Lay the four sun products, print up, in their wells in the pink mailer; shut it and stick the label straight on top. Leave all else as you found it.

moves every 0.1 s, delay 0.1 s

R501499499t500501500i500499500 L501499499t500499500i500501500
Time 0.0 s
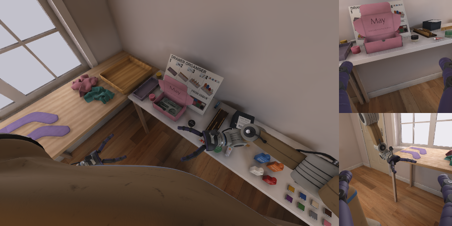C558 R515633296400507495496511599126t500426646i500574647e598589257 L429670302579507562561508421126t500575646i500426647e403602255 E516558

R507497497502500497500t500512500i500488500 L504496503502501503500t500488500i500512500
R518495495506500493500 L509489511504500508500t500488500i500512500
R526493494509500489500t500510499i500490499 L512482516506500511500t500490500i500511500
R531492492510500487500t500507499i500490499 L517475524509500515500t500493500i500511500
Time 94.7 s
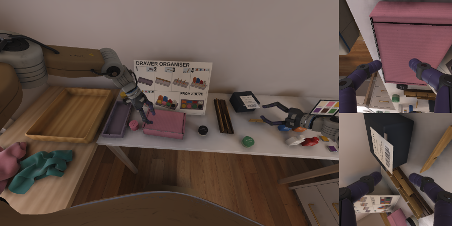C552 R626628352455552572507583444040t500471646i500528647e632556260 L478624347541591489513507599040t500529646i500472646e419535312 E506552

L496494524507500499500
L497497513
L498498504
hold
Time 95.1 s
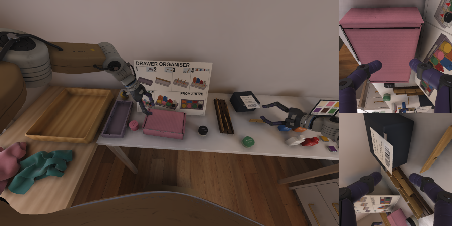C552 R626628352455552572507583444040t500471646i500528647e632556259 L477623354541591494513501599041t500529646i500472646e421535313 E506552

hold
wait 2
R497497499
hold
hold
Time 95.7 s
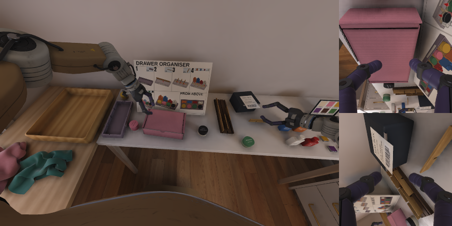C552 R625628352455552572507583444040t500471646i500528647e633556259 L477623354541591494513501599041t500529646i500472646e421535313 E506552

hold
R496502506502500501500t500511500i500489500 Lt500495500i500505500
R494506514504500501500t500504499i500494498
R492508517505500501500t500503500i500496500 Lt500495500
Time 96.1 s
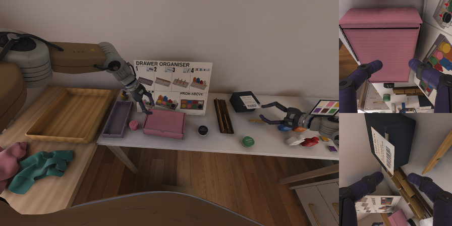C552 R625630355454550573506584446028t500478646i500522646e629560262 L477623354541591494513501599034t500525646i500475646e421535313 E506552

R492508517504500501500t500504500i500495500 L499499499500500499500t500495500i500505500
R493506514503501500500t500504501i500497501 Lt500495500
R493503513t500504500i500496500 Lt500495500i500504500
R494501513t500504499i500493498e471518519 Lt500495500i500504500
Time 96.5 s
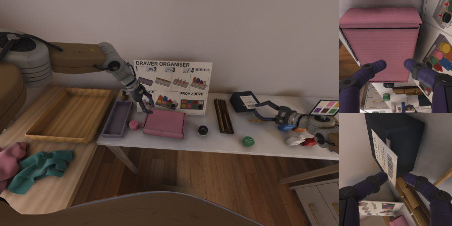C552 R622633363454547576505586450020t500481646i500518647e620571268 L477623354542591494513500599022t500519646i500480646e421535313 E506552

R494501510t500511496i500484494 Lt500495500i500504500
R495500504500500500500t500503499i500496499 Lt500495500i500504500
Rt500497501i500505502 Lt500495500i500504500
Lt500496500i500504500
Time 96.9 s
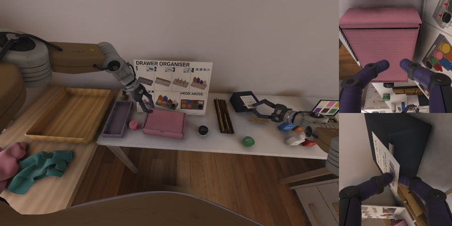C552 R621634366454546576505587450009t500486644i500511645e612575273 L478623354542591494513501599012t500513646i500484646e421535312 E506552

Li500505500
Rt500499501 Li500505500
Lt500497499i500503499
Lt500492497i500510496
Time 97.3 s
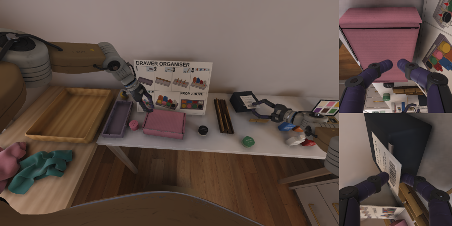C552 R621634366454546576505586450017t500483646i500516646e612574273 L477623354542591494513500599004t500510646i500489646e421535313 E506552

L498499498t500501500i500501500
Lt500503501
hold
hold
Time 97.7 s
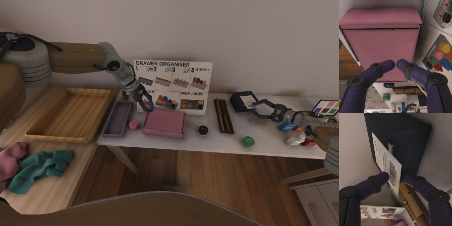C552 R621634366454546576505586450017t500483646i500516646e612574273 L477623354542591494513501599003t500510646i500491646e421535313 E506552

Rt500505500i500496500
hold
Rt500505500i500495500
Rt500505500i500495500
Rt500505500i500495500
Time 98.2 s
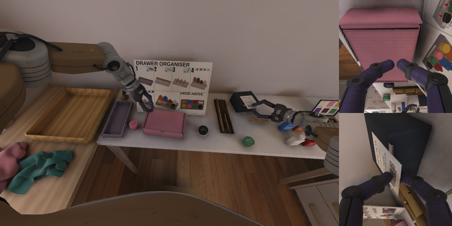C552 R621634366454546576505586450006t500489646i500511646e612574273 L477623354542591494513501599003t500510646i500491646e421535313 E506552

Rt500505500i500495500
Rt500500499i500495500
Rt500502499i500499500
R497497497t500508496i500491495
Rt500514494i500483491
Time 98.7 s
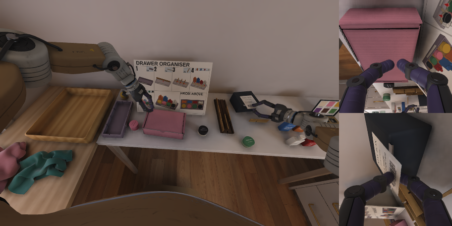C552 R621634366454546576505587450001t500491646i500508647e612574273 L477623354542591494513500599003t500510646i500491646e421535313 E506552

Rt500518491i500477487
Rt500517492i500478488
hold
hold
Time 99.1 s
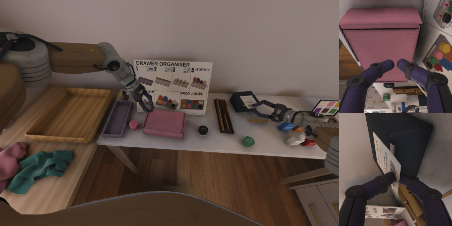C552 R621634366454546576505587450000t500493646i500506646e612574273 L477623354542591494513501599003t500510646i500491646e421535313 E506552

R499487496500500499500i500480489
R499476494
R501468489498500501500
R501462487498501501500
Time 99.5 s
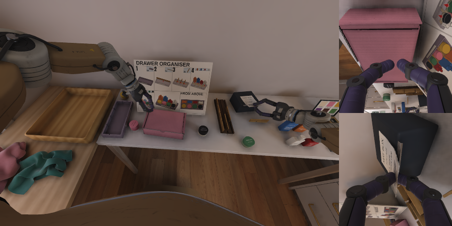C552 R621629365454547576506586450000t500494645i500505645e623564268 L477623354542591494513501599003t500510646i500491646e421535312 E506552

R498457489501503500500e531452481
R492455491505505500500e527462472
R481456493509506500500
R470461495511507500500t500512494i500483491
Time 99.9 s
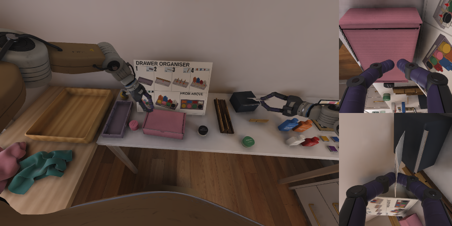C552 R620611362459543580502588453000t500494645i500505645e636546257 L477623354542591494513501599003t500510646i500491646e420535313 E506552

R459475496508505500500t500510495i500486493
R451488496504504499500t500509496i500488494
R448496495502503498500t500506497i500493496
R449498495502502499500
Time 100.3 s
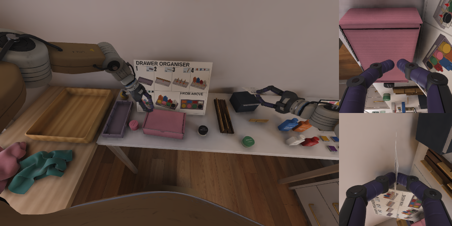C552 R603603361466536587500592462000t500494645i500506646e637544255 L477623354542591494513501599003t500510646i500491646e421535313 E506552

R448498495502502499500
R446499495502502499500e488507522
R448498495502502499500e485506526
R447499495501502498500
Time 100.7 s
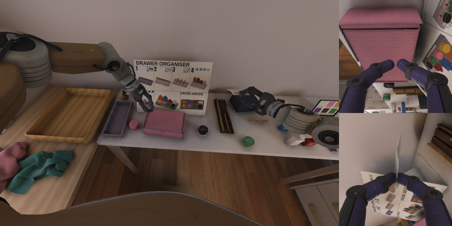C552 R579603359470534589501594465000t500494645i500506645e633547263 L477623354542591494513501599003t500510646i500491646e421535313 E506552

R447499495502503498500
R448498495502503499500
R448498495502503499500i500490496
R449499495502502498500i500491497e466517530
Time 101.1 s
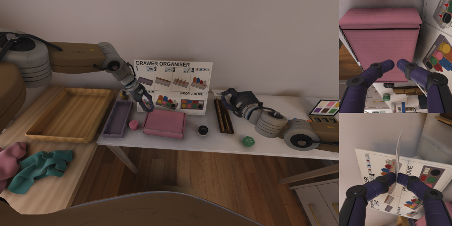C552 R559603357474533591502594466000t500494645i500506645e623553274 L477623354542591494513501599003t500510646i500491646e421535313 E506552

R449499495502502498500e462514530
R448498495502503498500
R449498495502503499500
R449499494502503499500t500507497i500491496
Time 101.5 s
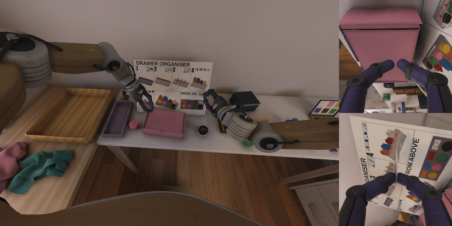C552 R535603356479531593503595469000t500494645i500506646e605560286 L477623354542591494513501599003t500510646i500491646e421535312 E506552

R450502492500502500500t500506497i500492496
R450505489499502501500t500507497i500491496
R454510485496501502500t500506497i500492496
R456515480493500504500
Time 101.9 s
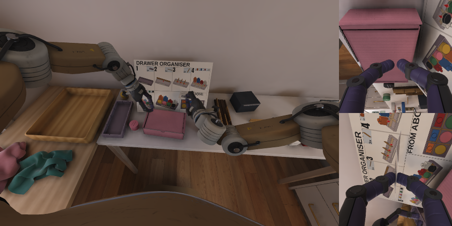C552 R514605352481533592501594466000t500494645i500506646e586566292 L478623354542591494513500599003t500510646i500491646e421535312 E506552

R460519477490500505500
R464522475488499506500i500492497
R470520477489499506500t500507497i500491496
R477516481491499506500t500509496i500489495
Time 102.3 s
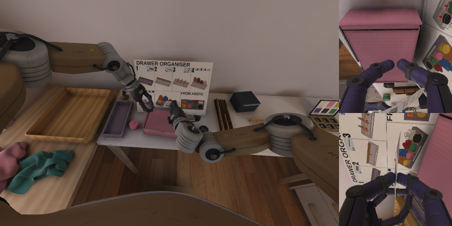C552 R498615343477546586494587452000t500494645i500506645e576577287 L478623354542591494513500599003t500510646i500491646e421535313 E506552

R487509488t500507497i500491496
R496503494498500501500t500506497i500492496
hold
hold
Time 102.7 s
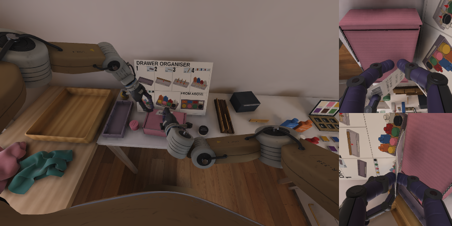C552 R495618340476549584492585448000t500494645i500506645e574581285 L478623354542591494513501599003t500510646i500491646e421535313 E506552

R501498499i500492497
hold
R501503498
R502511497500500501500
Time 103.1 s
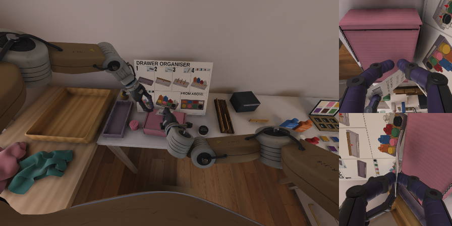C552 R495618340476549584492585448000t500494645i500506646e574581284 L478623354542591494513501599003t500510646i500491646e421535313 E506552

R502514497 L507500499
R501512496 L520503499500501500500
R500510495 L529505498501502501500
R500509494 L531506498501502501500
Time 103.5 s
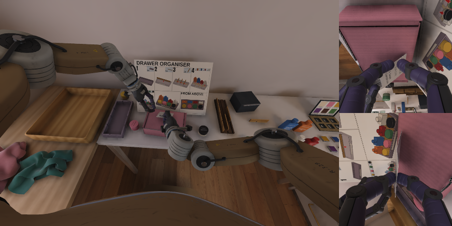C552 R495624339475549584491585448000t500494645i500506646e573582283 L483624354542590493514501599003t500510646i500491646e428537313 E506552

R500509494 L528508498
R500509495 L523512497
R500506497 L516514496
L508513497501500500500
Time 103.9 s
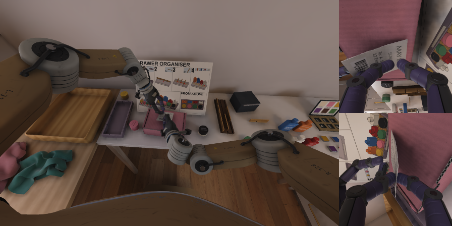C552 R495628338475549584491585448000t500494645i500506646e572584283 L493629354541591493515501599003t500510646i500491646e438541313 E506552

L503512498
L501510498
L500507498
L500506497500500500500
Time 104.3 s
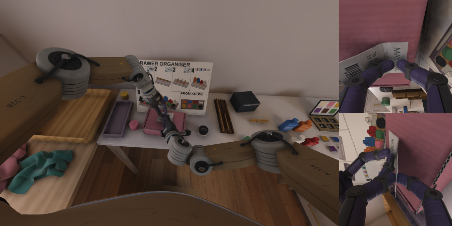C552 R495628338475549584491585448000t500494645i500507646e572584283 L495633354542591494516500599002t500509645i500491646e439544313 E506552

Rt500508497i500489495 Lt500499500i500503500
Rt500509496i500487494 Lt500494498i500509497
Rt500506497i500491496 Lt500490496i500516493
Lt500490496i500515493
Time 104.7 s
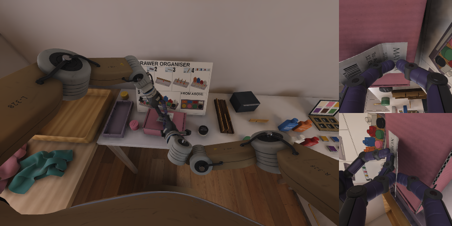C552 R495628338475549584491585448000t500494645i500506646e572584283 L495633355542591494516499599000t500507644i500494645e440545313 E506552

L499504495t500505503i500496502
R502499498 Lt500506503
Lt500506503
R502499499 Lt500506503
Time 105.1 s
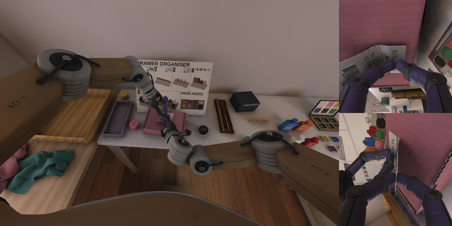C552 R495629338475549584491585448000t500494645i500506646e572584283 L495633355542591494516499599000t500507644i500493645e440545313 E506552

Rt500508496i500489495 Lt500507504i500496502
Rt500507497i500490496
Rt500506497i500491496 Lt500508504i500496502
Rt500502499i500497499 Li500496502
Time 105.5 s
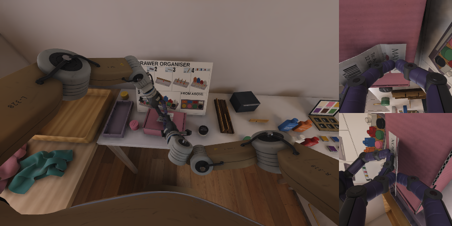C552 R495629338475549584491585448000t500494645i500506646e573584283 L495633355542591494516499599000t500508645i500492646e440545313 E506552

Rt500499500i500501500 Lt500509504i500496502
Rt500497500i500503500 Li500495502
Rt500495500i500505500 Lt500510504
Rt500493500i500507500
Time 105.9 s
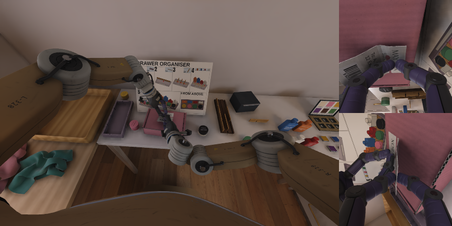C552 R495629338475549584491585448002t500491645i500509646e573584283 L495633355542591494516499599000t500508645i500492646e440545313 E506552

Ri500508500 Lt500511504i500495502
Ri500507501 Li500494502
Lt500512504
hold
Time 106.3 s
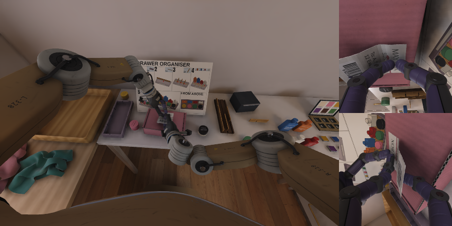C552 R495629338475549584491585448015t500485645i500517646e573584283 L495633355542591494516499599000t500508645i500491646e440545313 E506552

Rt500500501 Lt500512504i500494502
Lt500512504
Ri500499500 Lt500513504
Lt500513505
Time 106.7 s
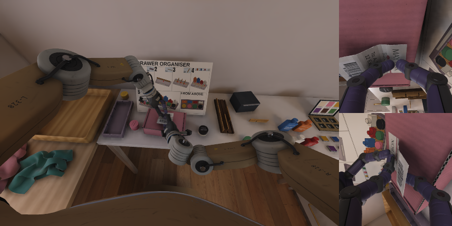C552 R495629338475549584491585448016t500485646i500517647e573584283 L495633355542591494516499599002t500509645i500491646e440545313 E506552

Ri500498500 Lt500513505
L500506498i500493503
R500499497i500498500 L500507498t500513505
R500499496 Lt500514505
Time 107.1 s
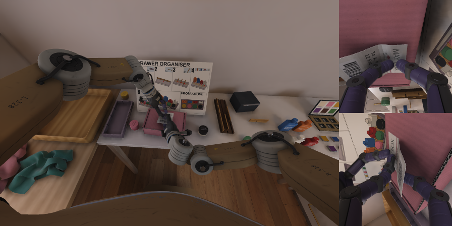C552 R495629338475549584491585448014t500485646i500516647e573584283 L495633355542591494516499599003t500509645i500490646e440545313 E506552

R499499495
R499498494
R499498493i500497499 Lt500515505
R499498492
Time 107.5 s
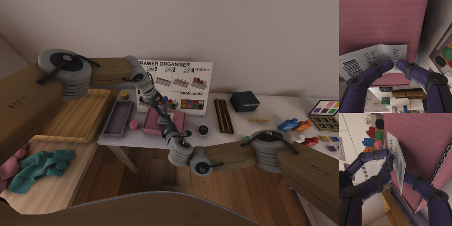C552 R495629337476549584491585448015t500485646i500517648e572583283 L495633355542591494516500599003t500509645i500490646e440545313 E506552

R498498489i500496498
R497497485
R498494478500498500500i500496497
R502492473500496500500i500496497 Lt500511504i500498502
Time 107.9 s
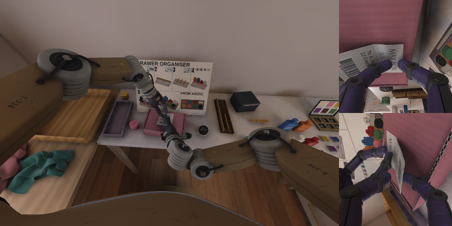C552 R495628331474548584492585448014t500485646i500516648e570581285 L496633354542590493516500599012t500513647i500485648e440544313 E506552

R515489473499490500500i500495496e522485510 Li500501501
R528485479498485500500 Lt500508503i500502501
R533484485499484500500e560486499 Lt500507503i500502500
R529486488501486501500e556490492 Lt500506503i500503500
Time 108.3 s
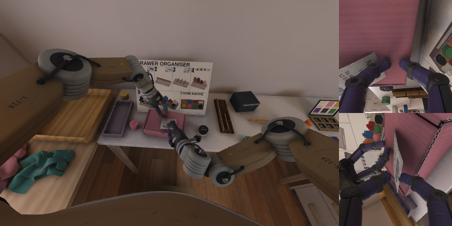C552 R504623324461550578501584446010t500485646i500512645e585574288 L495633355542590494516499599011t500514647i500486648e440545314 E506552

R517492492501491501500e536495491 Lt500505502i500504499
R506496496i500501501 L498508497t500505502i500505499
Ri500502501 Lt500504502
Lt500504501i500505498
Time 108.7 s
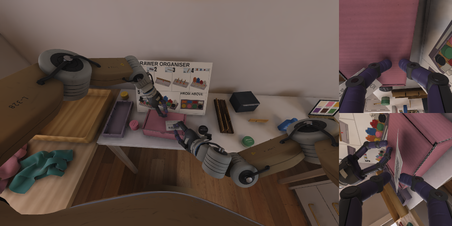C552 R508621322454549575504585447011t500485646i500513645e594573286 L495633355542590494516499599008t500513647i500488648e440545313 E506552

Ri500502501 Lt500504501i500504498
Lt500504502i500503499
Ri500502501 Lt500504502i500501500
Lt500503502i500499500
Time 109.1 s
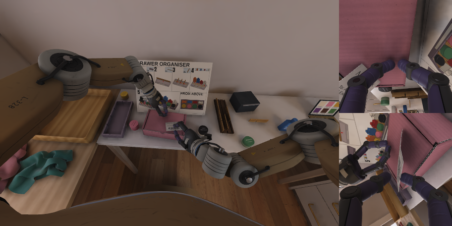C552 R508621322454549575504585447013t500485646i500514646e594573286 L495633355542590495516498599003t500511646i500492646e439545313 E506552

R499500499 Li500498500
hold
R499499498
Lt500503502
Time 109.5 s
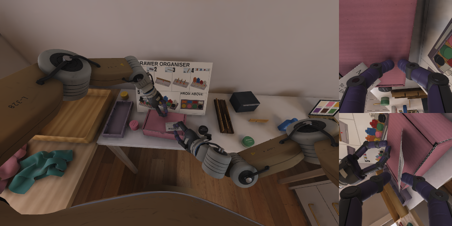C552 R508621322454549575504585447014t500485646i500515647e594573286 L496633355542590495516498599004t500511646i500490646e439545313 E506552

R499497498 L497503495t500502502
R499492499 L497494495
R498488500500501500500 L493486495
R496488503500502500500 L486481496t500499500
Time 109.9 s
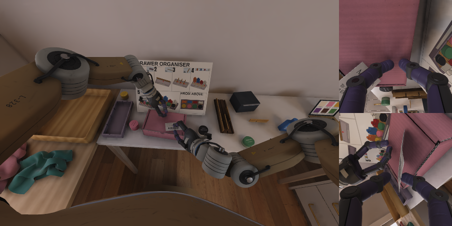C552 R507618322455549575504585447014t500485646i500515647e594572286 L494630354542591494516499599006t500513648i500490646e437542313 E506552

R492491505500504500500 L478482494t500498499
R489495509499506499500 L472486493499501500500t500498498e475486500
R487498511499508499500i500500501 L470489494t500498499e476487499
R486498512499508500500 L472492495500501500500
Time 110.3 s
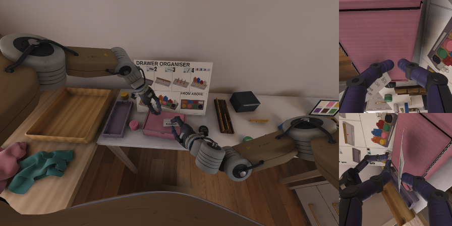C552 R503617327462550578499584446014t500485646i500516647e589573287 L483625352542591494516500599004t500511646i500490646e425535313 E506552

R486498512499508500500i500499500 L481494496500501500500
R487499512500508500500 L490496496
R488499512500508500500
R488499512500508500500
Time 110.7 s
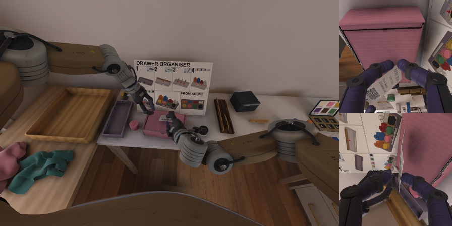C552 R498616333471550581494584446013t500485646i500515647e580577287 L479624351542591493517500599004t500510646i500490646e421534313 E506552

R490499509500506500500
hold
hold
R501499498
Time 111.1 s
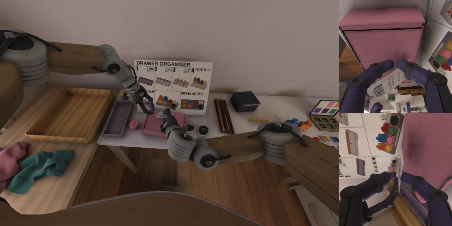C552 R495617336475551583491584446013t500485646i500515647e575578286 L479624351542591493517500599004t500510646i500490646e421534312 E506552

hold
Ri500499499
hold
L502498499
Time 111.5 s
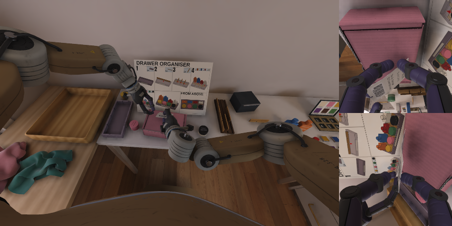C552 R495617336475551583491584446012t500485646i500514646e575578286 L479624351542591493517500599004t500510646i500490646e421534312 E506552

Ri500501500
hold
hold
hold
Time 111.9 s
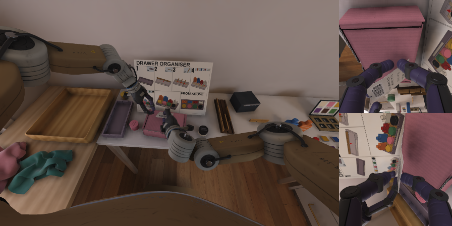C552 R495617336475551583491584446013t500485646i500515646e575578286 L479624351542591493517500599004t500510646i500490646e421534313 E506552

hold
R502503500
R503507500
R502509498500500501500 L501499498
R500508495499500501500i500501501
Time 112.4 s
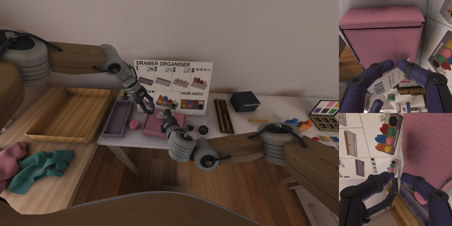C552 R496619336475550583491584446013t500485646i500515646e575579286 L479624351542591493517500599004t500510646i500490646e421534313 E506552

R500508494498500501500
R500508494496500501500
R500509494494500501500
R500510495493500501500i500499500 L502499498
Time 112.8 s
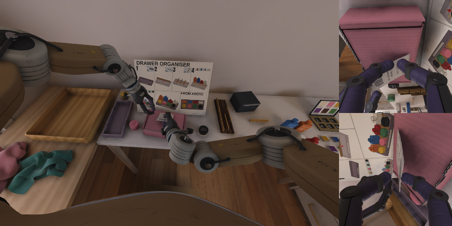C552 R495623334474554580490581442014t500485646i500516647e576584282 L479624351542591493517500599004t500510646i500490646e421534313 E506552

R501510497494500501500 L512500497
R501510498496500501500 L523503495
R501509498497500501500 L527506494
R501507498497500501500i500499499 L525509493500501500500
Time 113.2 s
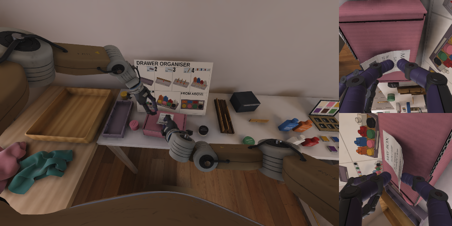C552 R495629334474560575489576436013t500485646i500515647e576589277 L486625350541591493517500599004t500510646i500490646e427536313 E506552

R501504498 L519512493
L513514494
L506512496
L502511497
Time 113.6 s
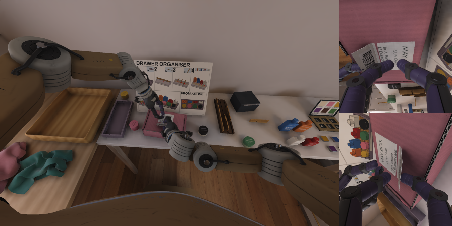C552 R495630333473561574488574434013t500485646i500514646e576590276 L492631349541591492518500598004t500510646i500490646e432540313 E506552

L500510498
L500508498
Ri500501500 L500507497
Lt500502501
